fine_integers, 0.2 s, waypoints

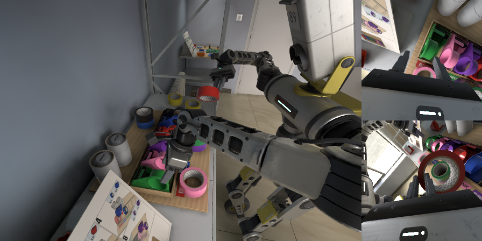R 287 -224 277, 40 79 -46, 72 -59 -38, 17. L 537 128 170, 37 -2 -93, -6 -100 0, 61. Base. Camera 518 455 605, -7 -80 -59, -100 8 1
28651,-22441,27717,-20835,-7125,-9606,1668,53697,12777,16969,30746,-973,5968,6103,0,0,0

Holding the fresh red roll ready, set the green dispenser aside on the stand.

28648,-22422,27755,-20824,-7141,-9623,24,53675,12803,16982,30731,-975,5990,6103,-1,0,-970
